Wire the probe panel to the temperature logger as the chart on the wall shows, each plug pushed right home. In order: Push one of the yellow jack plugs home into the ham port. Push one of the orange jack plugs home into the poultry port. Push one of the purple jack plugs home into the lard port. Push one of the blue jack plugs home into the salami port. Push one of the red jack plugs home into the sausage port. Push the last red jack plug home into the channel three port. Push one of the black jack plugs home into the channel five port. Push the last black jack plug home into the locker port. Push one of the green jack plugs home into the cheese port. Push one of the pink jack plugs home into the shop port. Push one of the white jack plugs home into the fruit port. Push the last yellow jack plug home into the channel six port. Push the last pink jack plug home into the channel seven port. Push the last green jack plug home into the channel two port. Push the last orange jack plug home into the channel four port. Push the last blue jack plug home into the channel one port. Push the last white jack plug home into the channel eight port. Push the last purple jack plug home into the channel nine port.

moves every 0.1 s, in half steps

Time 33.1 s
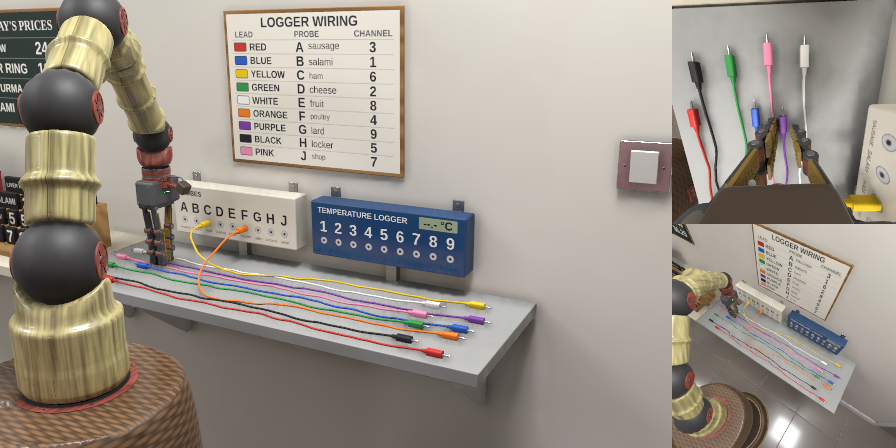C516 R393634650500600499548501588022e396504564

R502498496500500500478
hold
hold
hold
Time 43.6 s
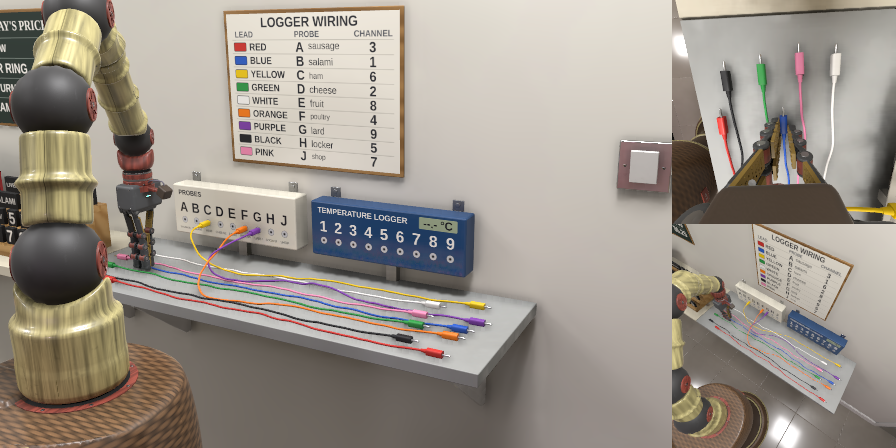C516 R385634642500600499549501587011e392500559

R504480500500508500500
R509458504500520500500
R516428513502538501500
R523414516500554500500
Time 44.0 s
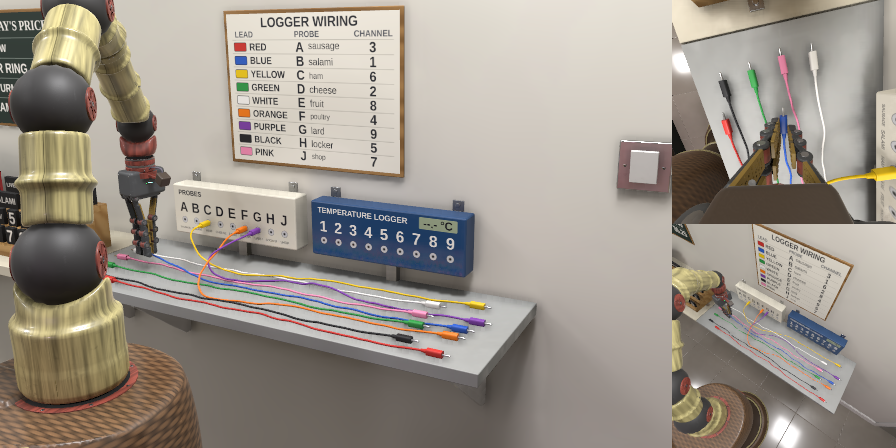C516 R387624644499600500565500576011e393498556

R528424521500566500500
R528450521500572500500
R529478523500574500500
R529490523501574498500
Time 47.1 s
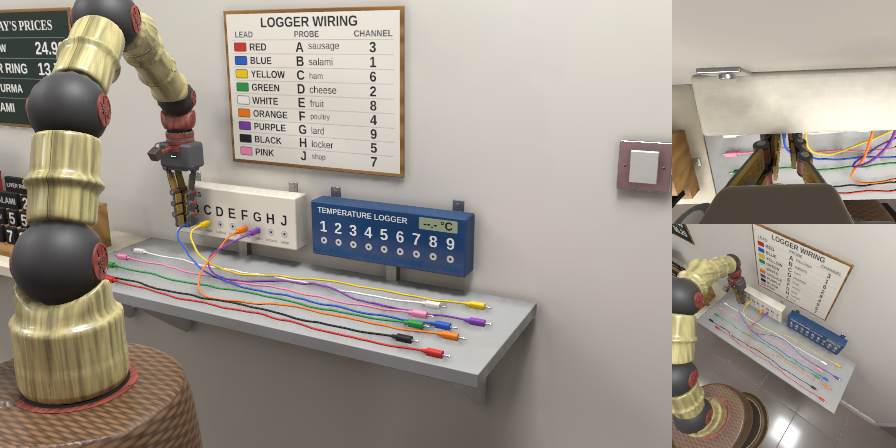C516 R406615663500600501588500452011e401503566

R512492517
R513492518
R513492520
R511490514
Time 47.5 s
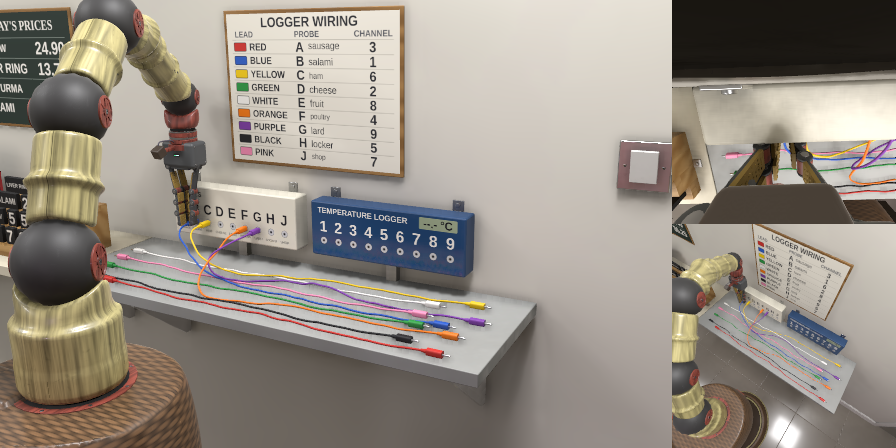C516 R407615664499600499588500452011e402505568

hold
hold
R505494507
R502496501506500496511
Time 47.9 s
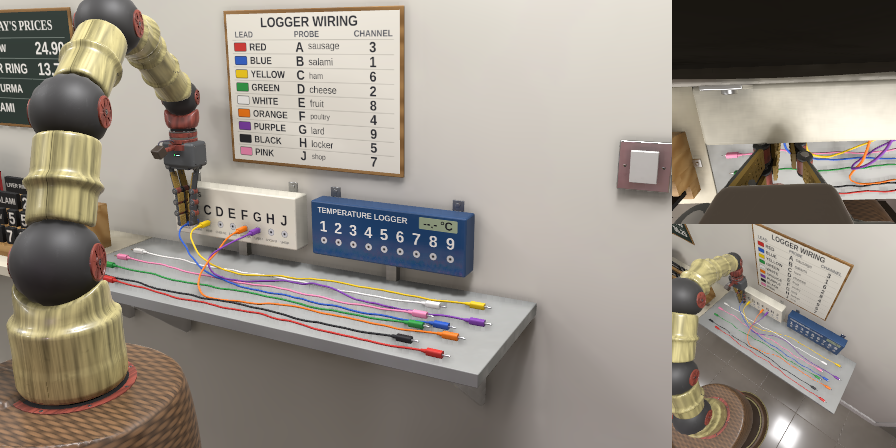C516 R407615664499600500588500452011e402505569

hold
hold
hold
hold
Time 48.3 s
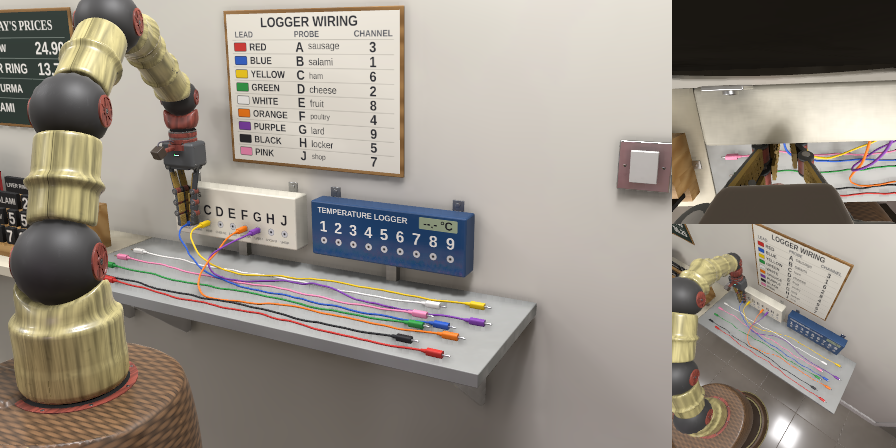C516 R407615664500600501588500452015e402504568

R501496498
R499496497
hold
hold
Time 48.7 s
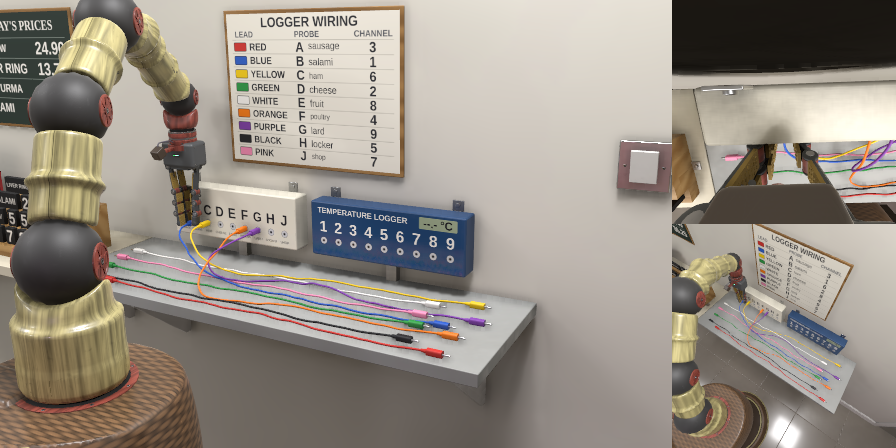C516 R407615664501600501588500452021e401504567

hold
hold
hold
R495486488500492500500
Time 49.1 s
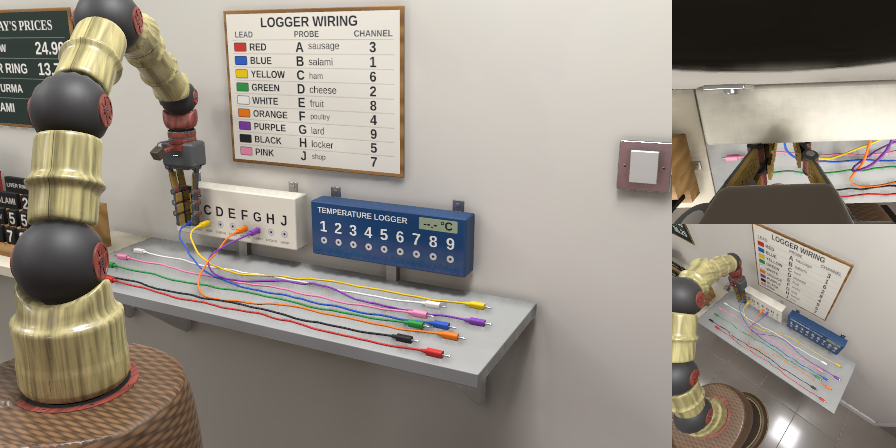C516 R407615664501600502588500452022e401504567

R485476477500480500500
R471470459500462500500
R459474444500446500500
R449482432499434502500
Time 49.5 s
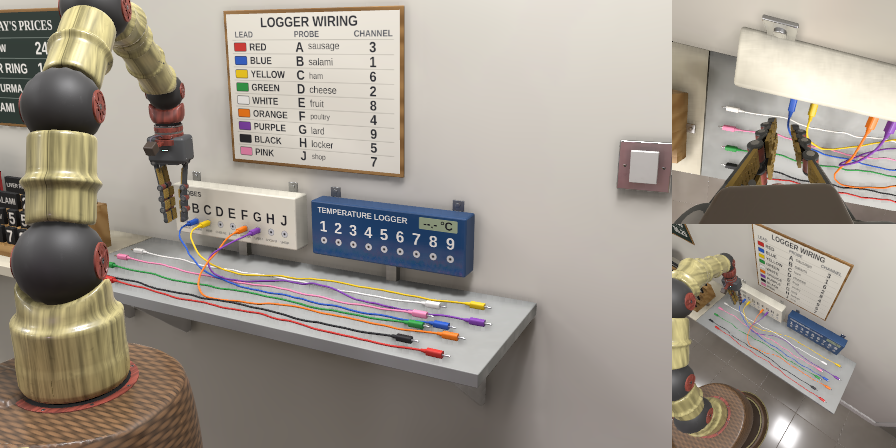C516 R401611657501600502597500476022e399498560

R445490427497430501500
R445496427497428501500
R445498427497426501500
R445496427499426502500
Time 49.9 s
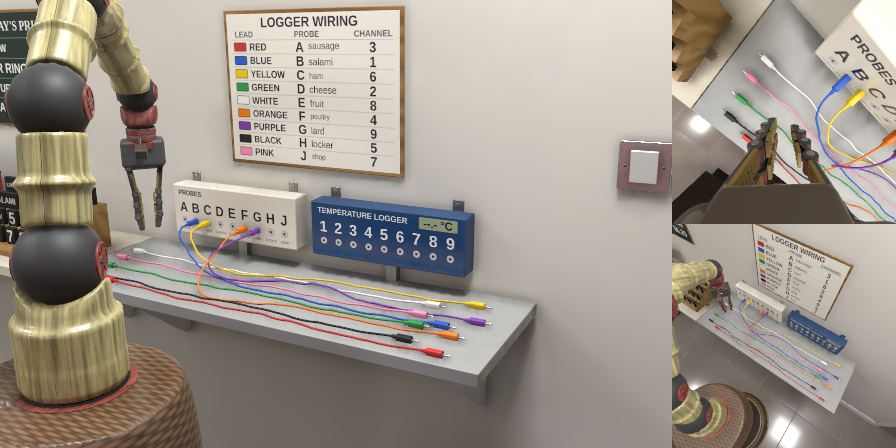C516 R388610641500600501594500534022e395492549

R444498425498426499500
R444508425498428499500
R446526428497430501500
R456554440497440501500
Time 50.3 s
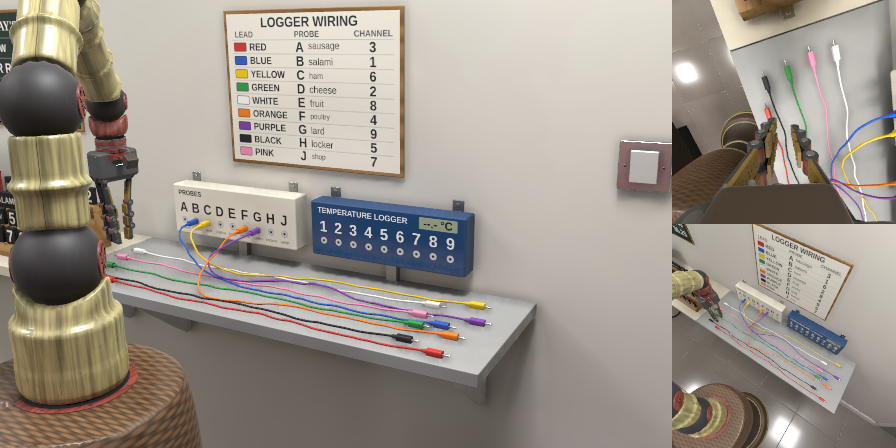C516 R376614626500600500564500577022e391488539

R467574454499454502500
R479570470499472502500
R492546485499488502500
R498520495
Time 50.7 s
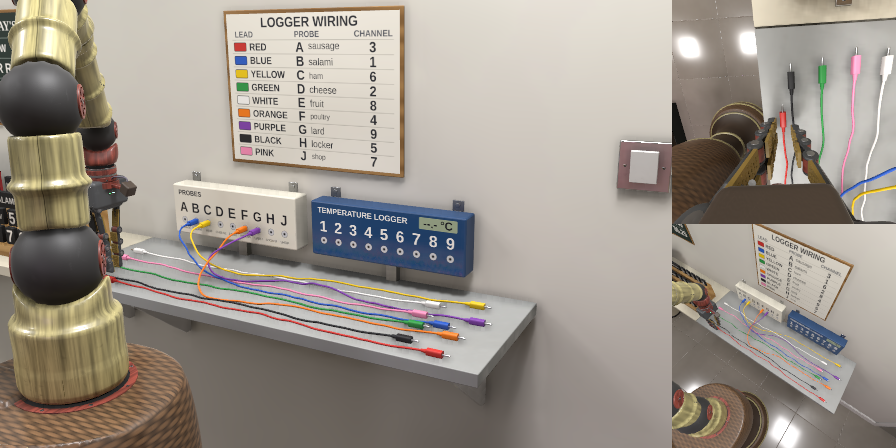C516 R373627621500600499550501587022e388491542

hold
hold
hold
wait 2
R502496496500498500500
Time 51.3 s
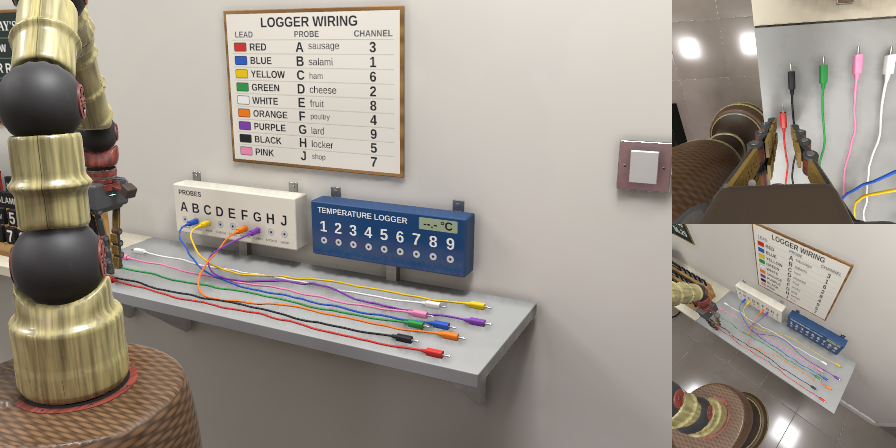C516 R373628621500600499550501587022e388491542

hold
hold
hold
R499506497
R500514496
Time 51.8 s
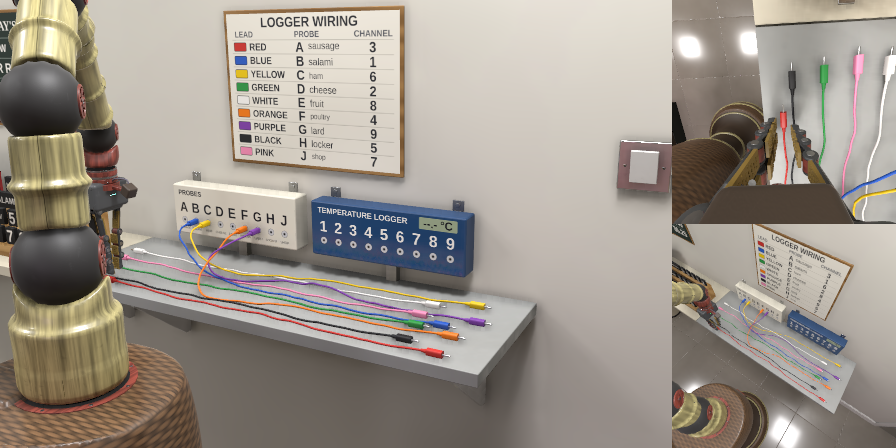C516 R373628621500600499549501587022e388492542

R500522496
R502522496
R502516496
R502508496
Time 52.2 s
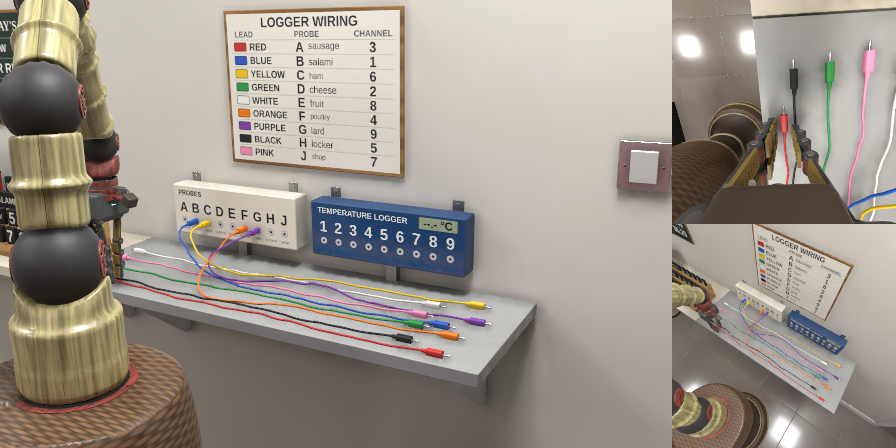C516 R373633620500600499549501587022e388493545

hold
hold
hold
R501498498500500500478
hold
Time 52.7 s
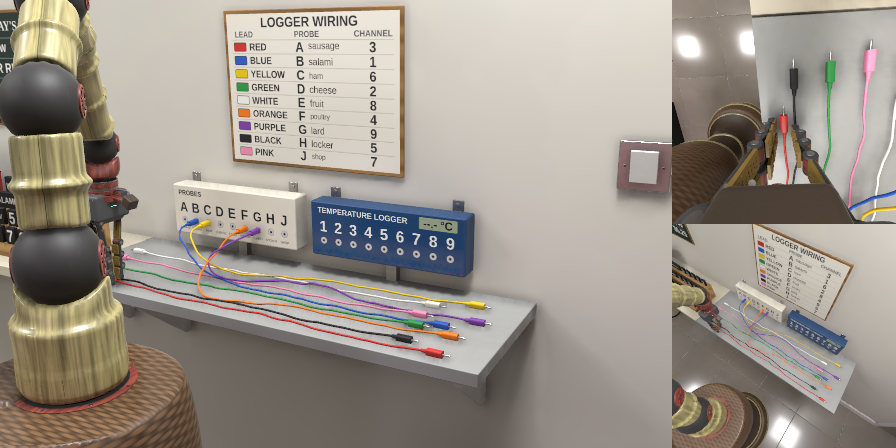C516 R373634620500600499549501587022e388493545

hold
hold
hold
hold
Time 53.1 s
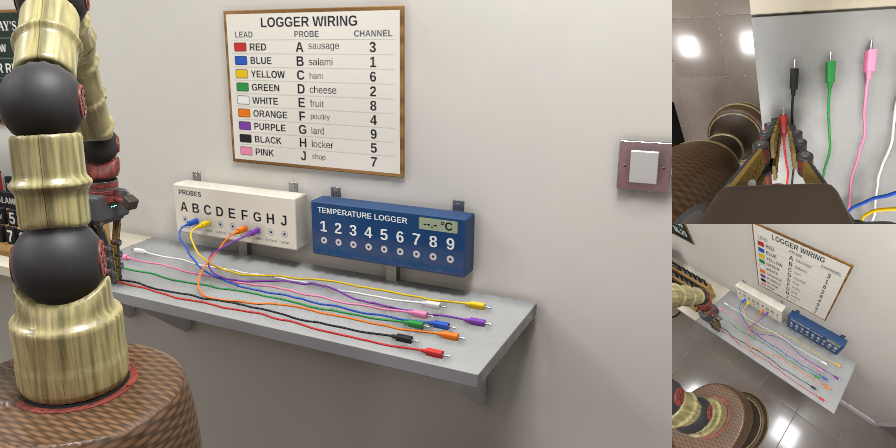C516 R373634621500600499549501587012e388494545

hold
hold
hold
hold
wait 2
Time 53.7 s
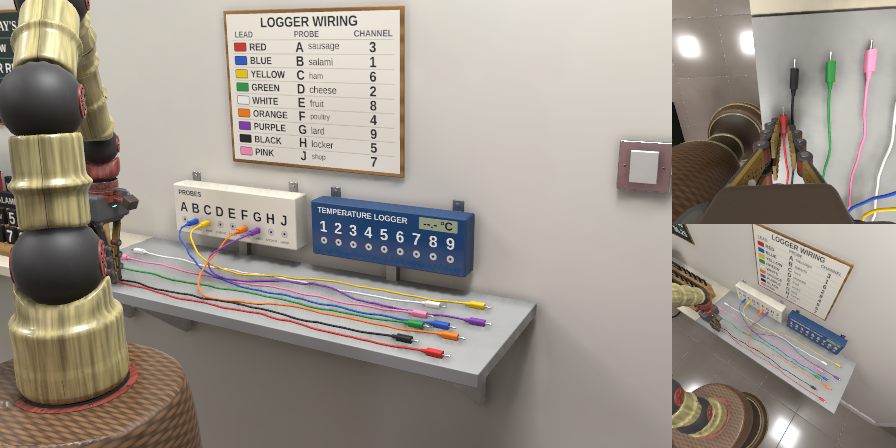C516 R373634620500600499549501587011e388494545

R501480498
R503458504500506500500
R510430516502520501500
R519414530500536500500
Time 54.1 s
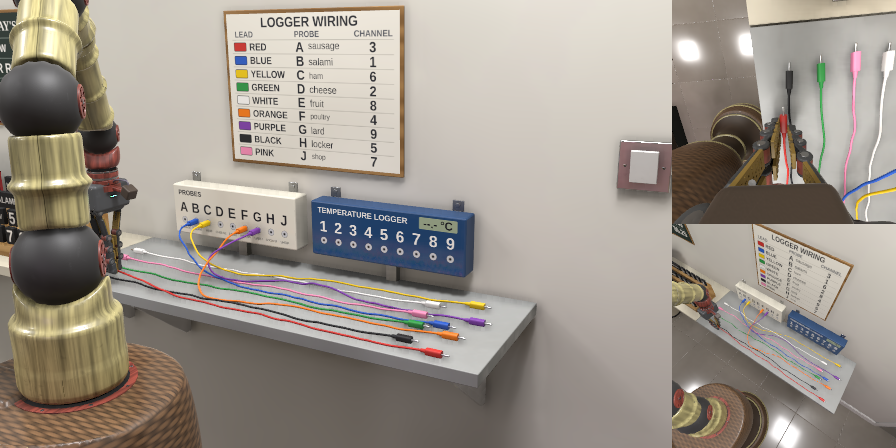C516 R373626622499600500554500584011e389491542

R529424550500556500500
R538450566500572500500
R541478574500580500500
R543492575501582498500
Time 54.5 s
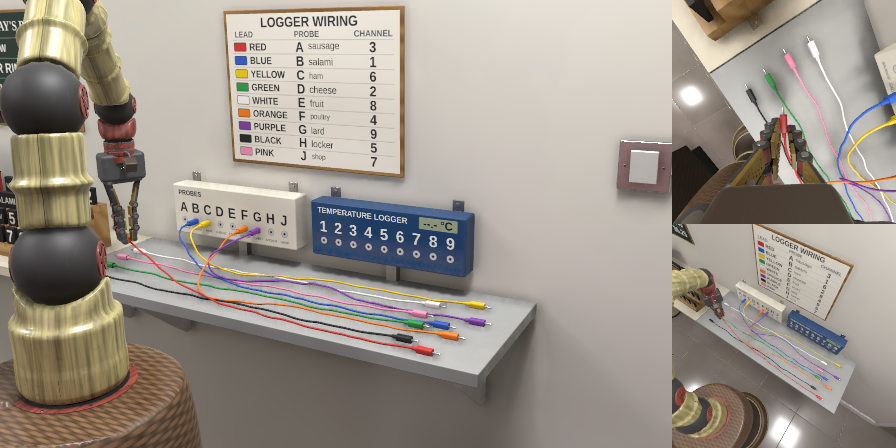C516 R379615633499600500583501556011e392491546

R542496572503584499500
R541496570503584499500
R543496571503582499500
R541496570503578499500
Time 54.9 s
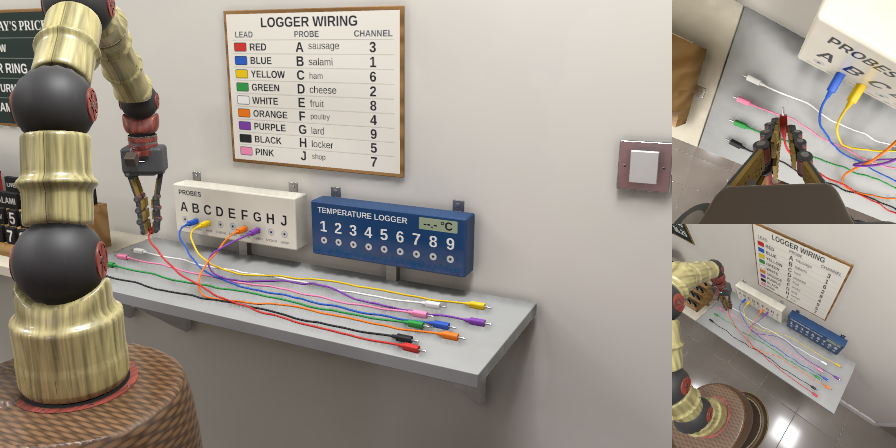C516 R389615651500600500600500491011e394497557

R538498564503568499500
R531496554503552499500
R521496535503532499500
R512496517503514499500
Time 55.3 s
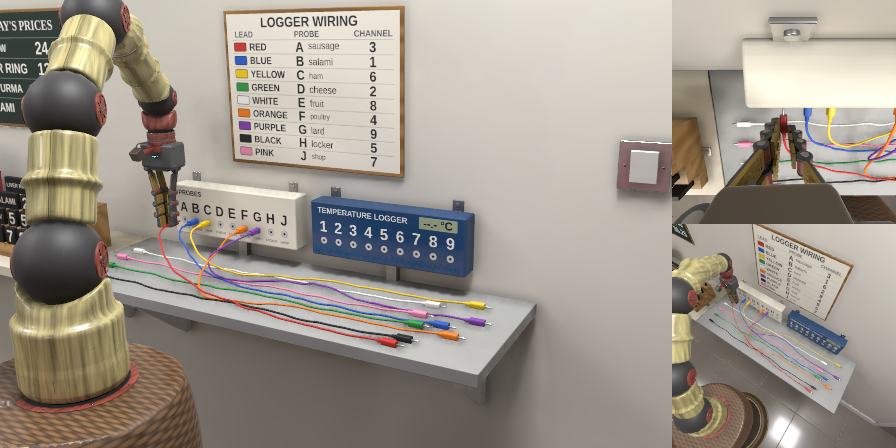C516 R395615662500600501589500455011e397503566

R504496504503504499500
R503496499
hold
hold
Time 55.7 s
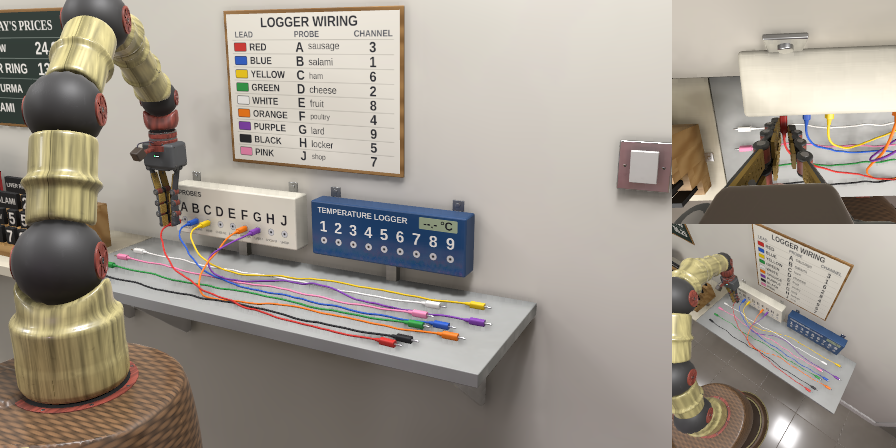C516 R396615664501600502588500452011e397503566

hold
hold
hold
R502496501
R506496505
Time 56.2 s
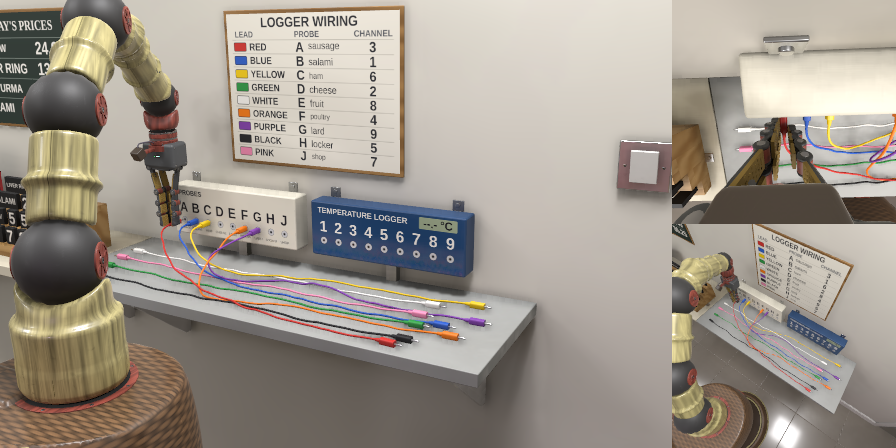C516 R396615664501600502588500452011e397503566

R507496508
R505496507
R504494504
R504496504
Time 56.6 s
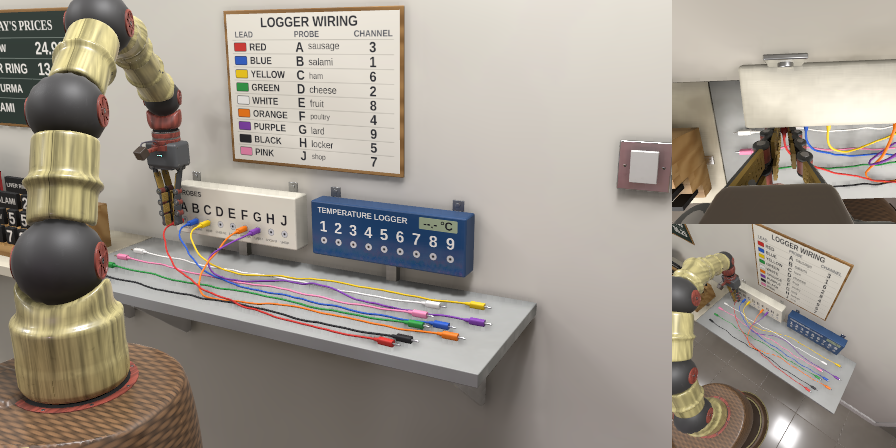C516 R398615666501600501588500452011e397504568

R504496504
hold
hold
hold
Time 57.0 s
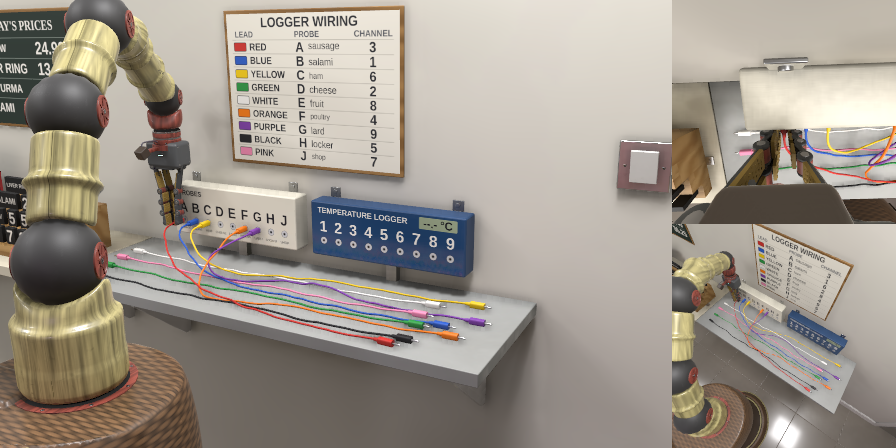C516 R398615666501600501588500452011e397505568

R503496504
R503496504
hold
hold
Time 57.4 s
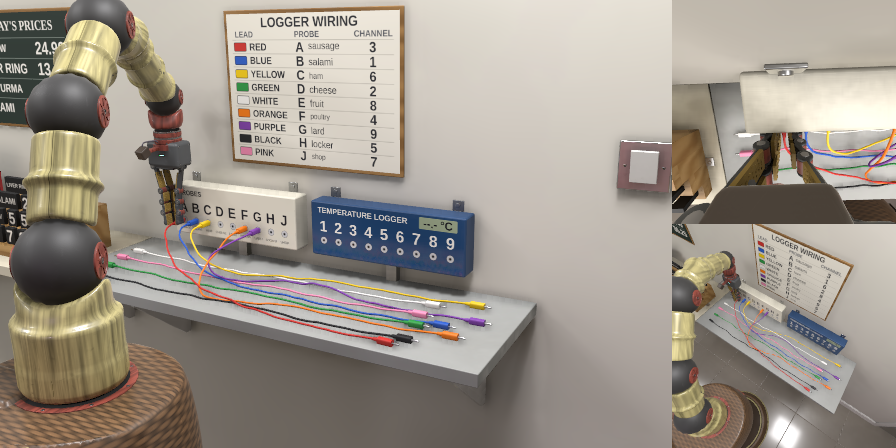C516 R398615667501600501588500452011e397505569

R504494504
R506494510
R511492514
R512492517
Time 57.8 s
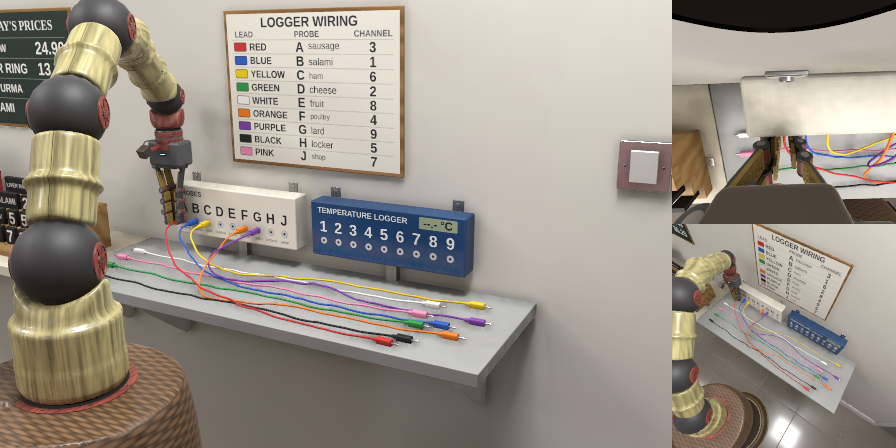C516 R399615668500600500588500452011e398506570

R513492520
R510490516
hold
hold
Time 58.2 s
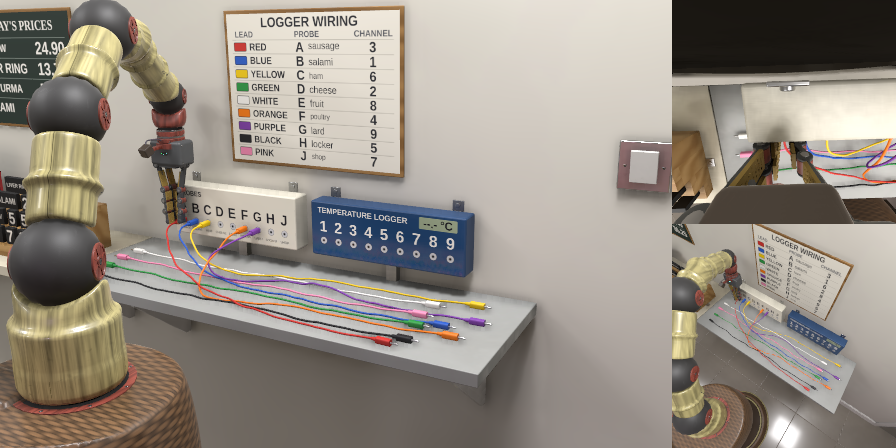C516 R399615668500600499588500452011e398508572

R505494507
R502494501507500499511
R501496498
hold
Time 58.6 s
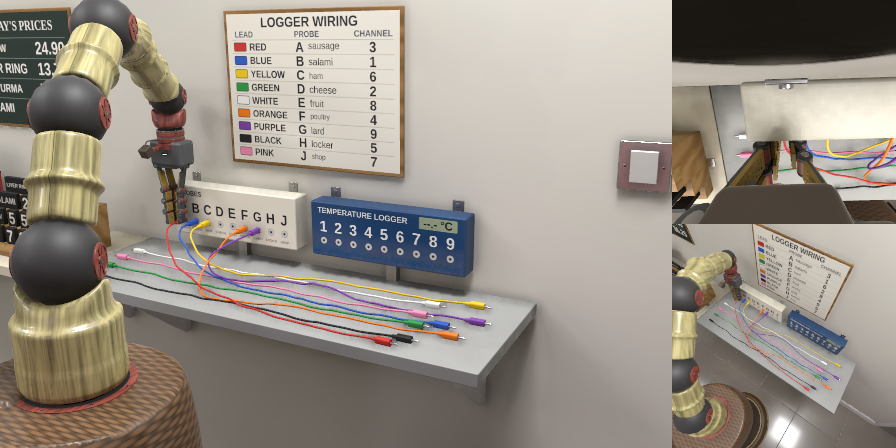C516 R399615668500600500588500452011e398507571

hold
hold
hold
hold
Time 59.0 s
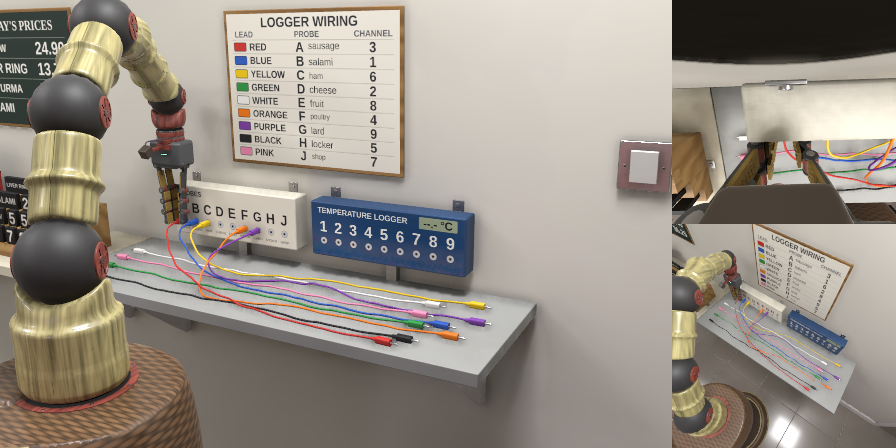C516 R399615669500600502588501452022e398506570

hold
R501496498
hold
hold
R502486492500502500500
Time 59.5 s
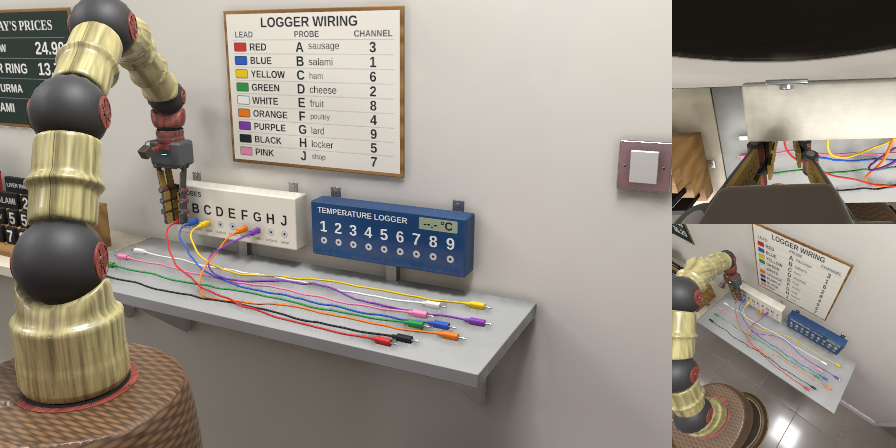C516 R399615669500600502588501452022e398506570

R505476485500504500500
R517470466500508500500
R534472441500514500500
R556482416500524500500
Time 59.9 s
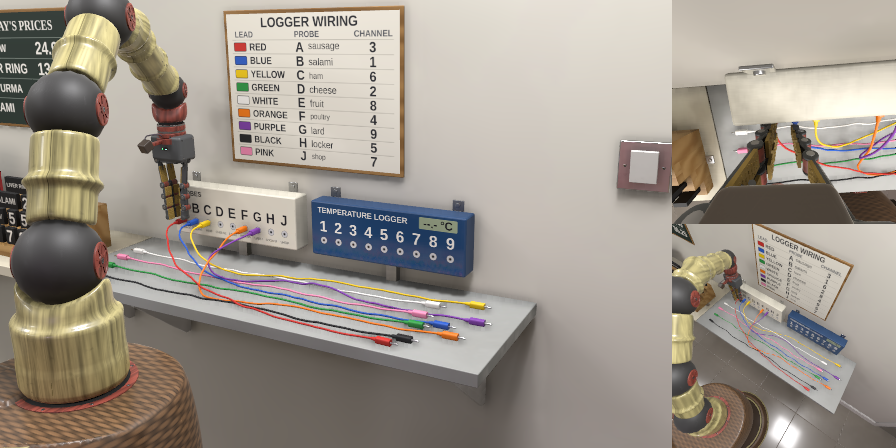C516 R402611662500600502585500447022e399501563

R573490400500532500500
R584496395500534500500
R588496396498534499500
R589496399497536501500
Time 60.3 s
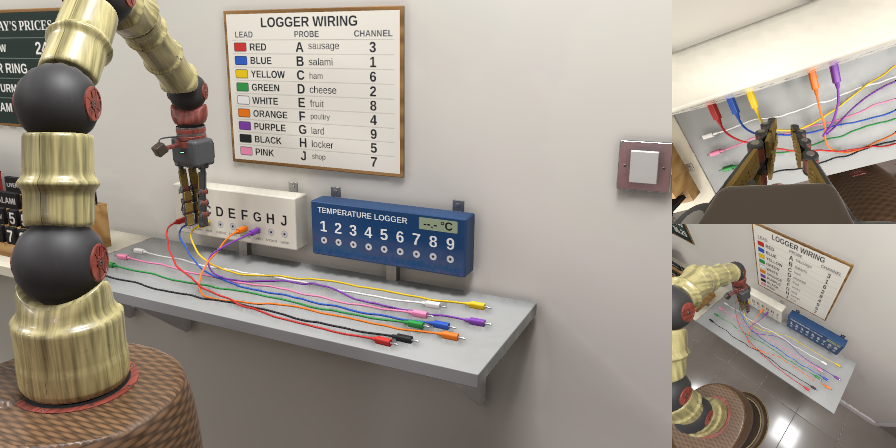C516 R419610641501600502570501429022e405492547

R589496399497536501500
R588498396498536499500
R588498396498536499500
R590496397498536499500
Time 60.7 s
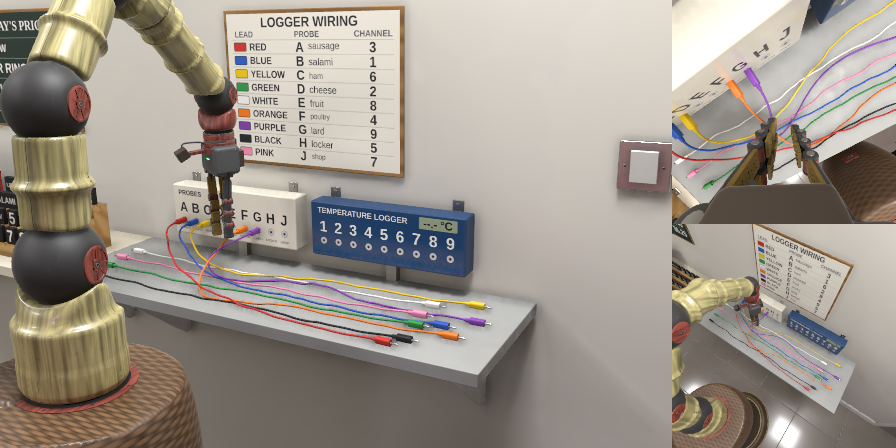C516 R437610620500600502549502413022e410487533

R590496397498534499500
R590496397496534498500
R590496397496536498500
R590496397498536499500
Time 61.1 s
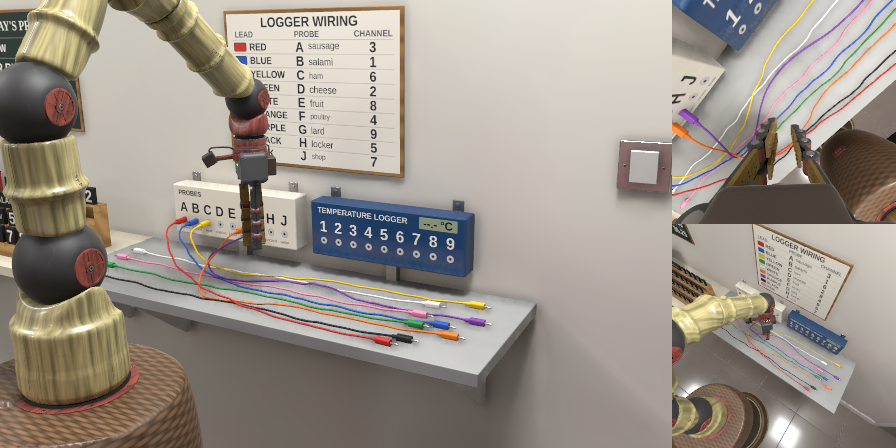C516 R456610599500600502525502403022e412484521

R590498397498536499500
R590496397496534498500
R591496398496534498500
R590498397496536498500
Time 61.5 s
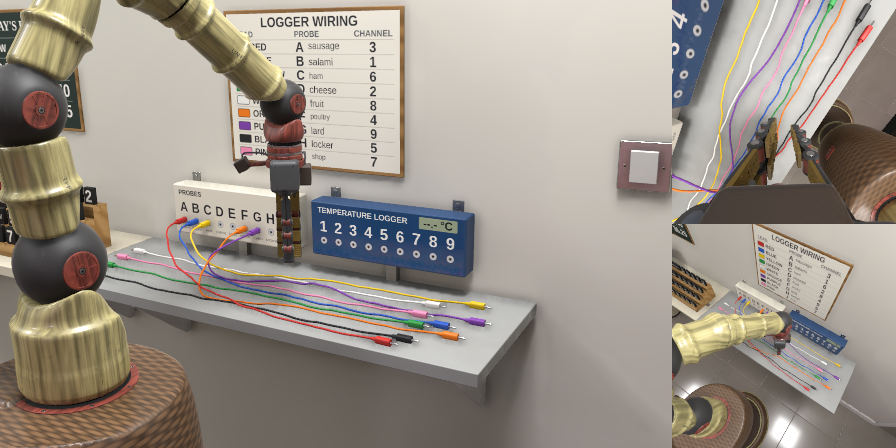C516 R474610578500600502500502400022e415483514

R590498397496536498500
R590498397496536498500
R591498398498536499500
R591510403498534499500
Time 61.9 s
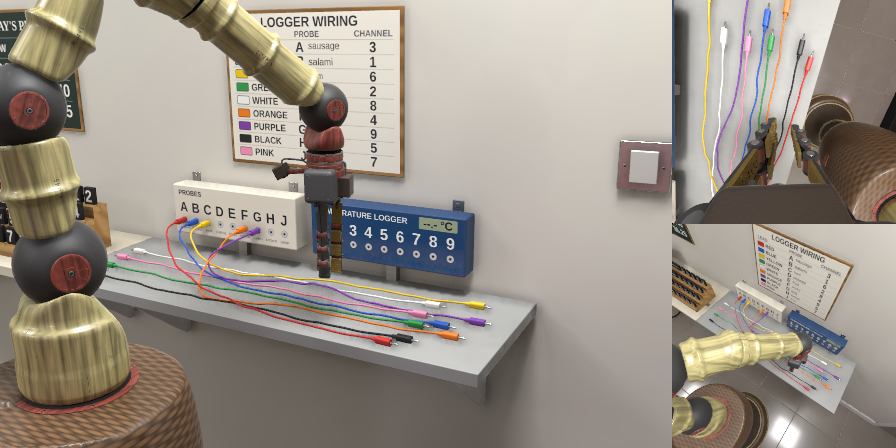C516 R493610557499600501473501404022e420483510

R591526412496532498500
R579556428496528498500
R563578446496522498500
R537572467497514496500
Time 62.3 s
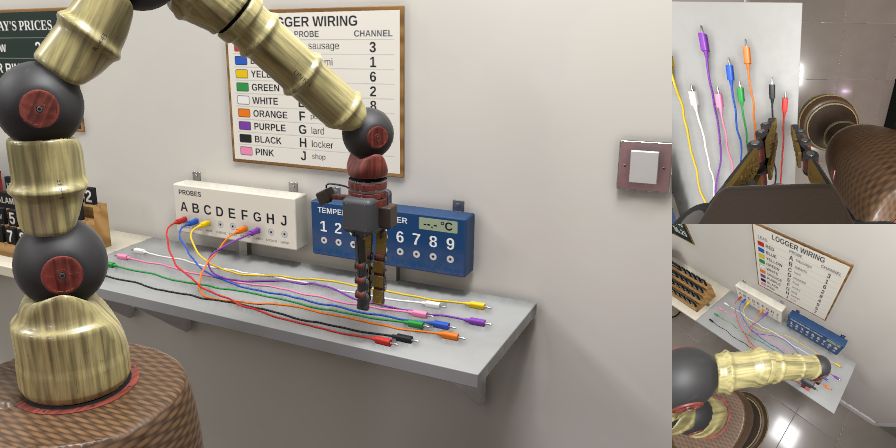C516 R510621541498600501454500411022e434488510

R516548486
R503522495
R500504500499500497500
R500498500
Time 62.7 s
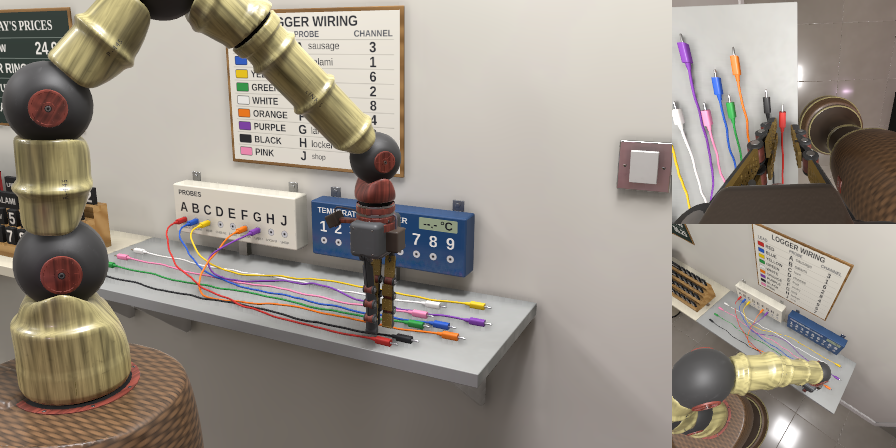C516 R512628539500600500452500412022e438490511

hold
hold
hold
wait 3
R495496502
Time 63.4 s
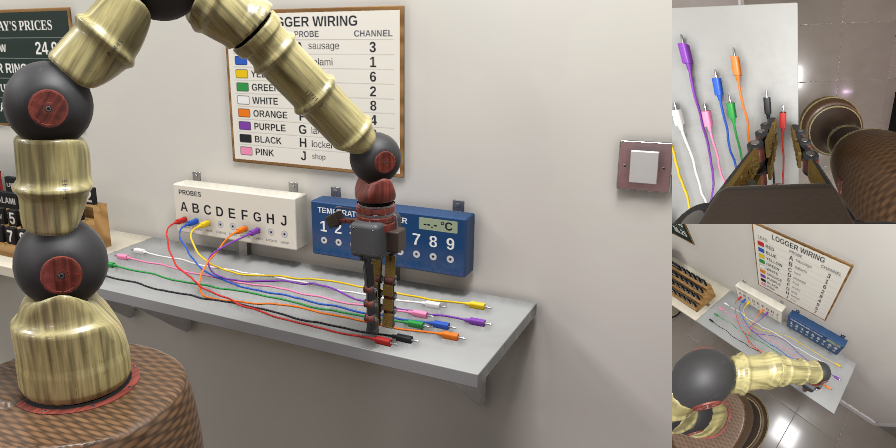C516 R512628539500600500452500412022e438490511

hold
hold
hold
R498506499500506500500
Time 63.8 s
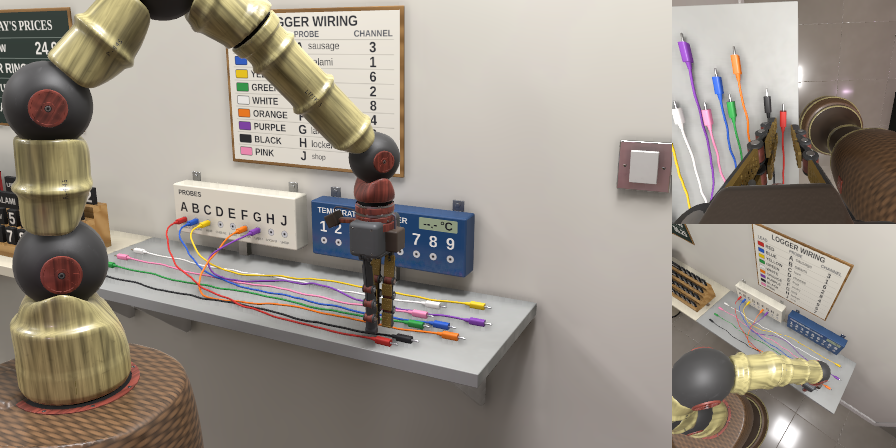C516 R512628540500600500452500413022e438490511

R498514499500510500500
R498522499500508500500
R497522501
R497518501
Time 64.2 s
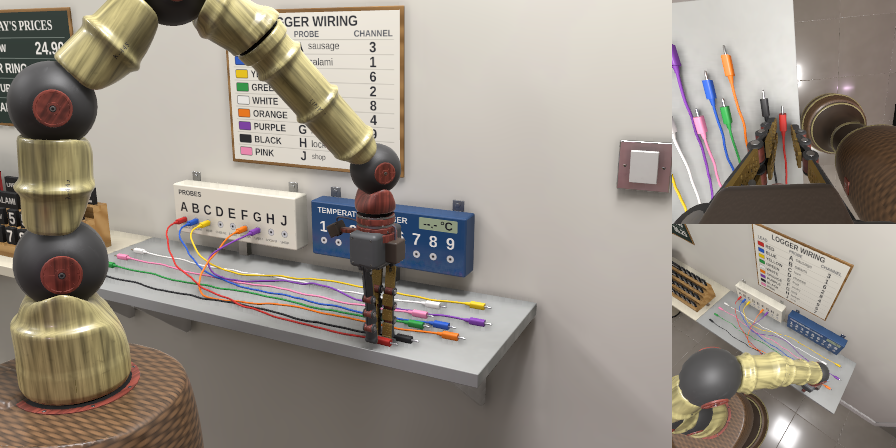C516 R512633540500600500447500415022e441492512

R498508499
R498502499
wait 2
R498496499500500500478
hold
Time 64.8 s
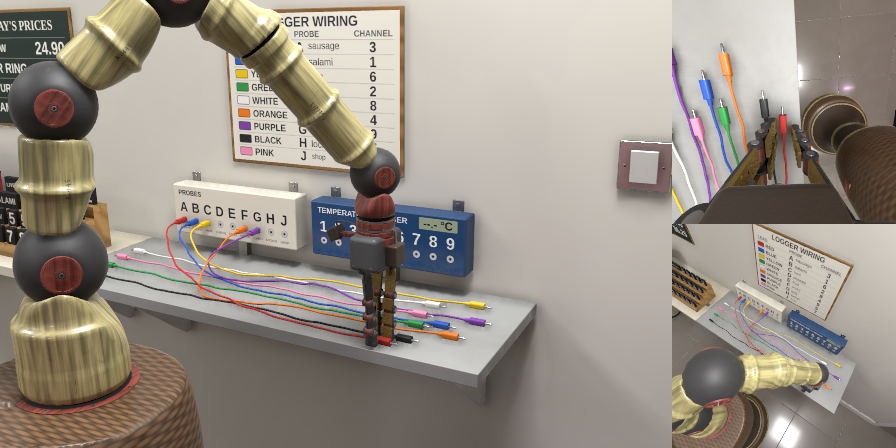C516 R512634540500600500447500415022e441493513

hold
hold
hold
hold
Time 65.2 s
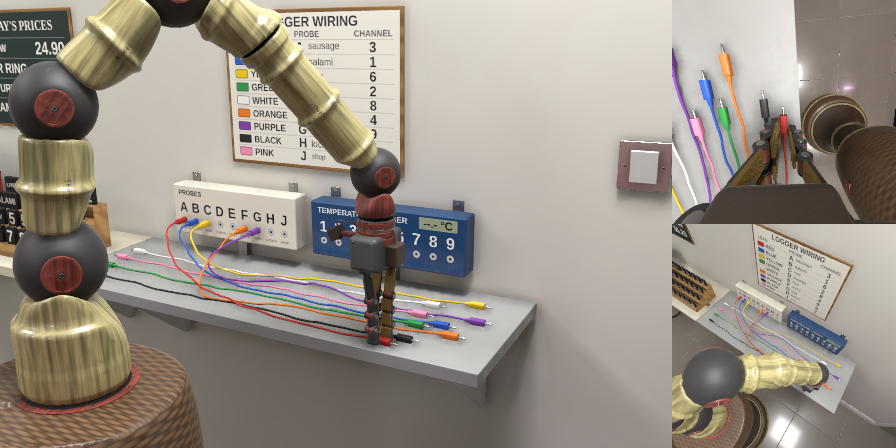C516 R512634540500600500447500415012e441493513

hold
hold
hold
hold
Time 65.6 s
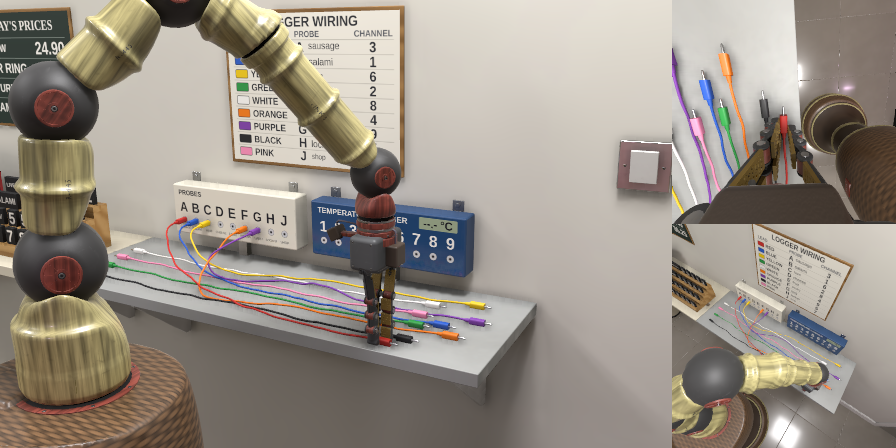C516 R512634540500600500447500415011e441493513

R497478501
R495458506500496500500
R491430522500482500500
R485416544500468500500
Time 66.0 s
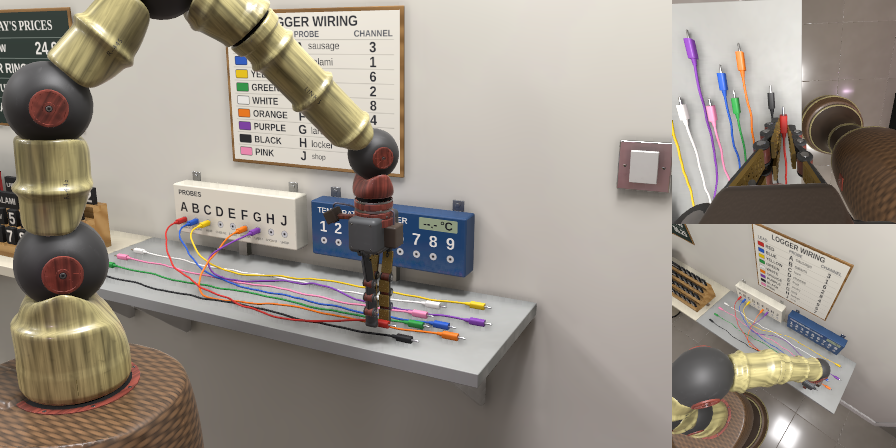C516 R511624543500600500455500411011e437490512

R481424569500452500500
R476450589500438500500
R475476599500430500500
R474492601502426501500
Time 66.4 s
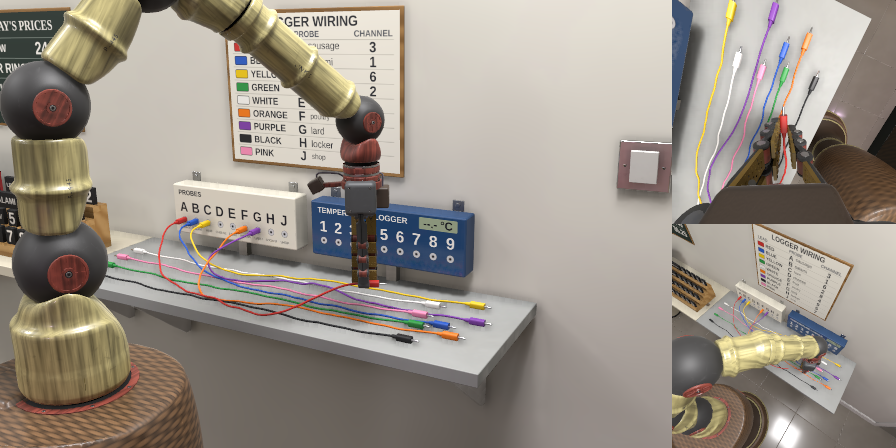C516 R506615561501600499498499400011e432487516

R473498598502426501500
R473498598503428499500
R472496600503428499500
R472496600504426502500
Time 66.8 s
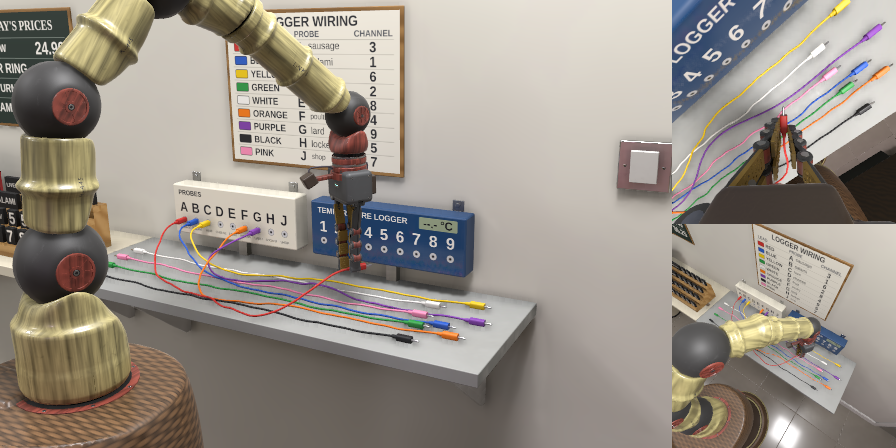C516 R501615582501600500549499413011e433489524

R472498600502426501500
R474500597503430499500
R479498586503442499500
R487496570503454499500
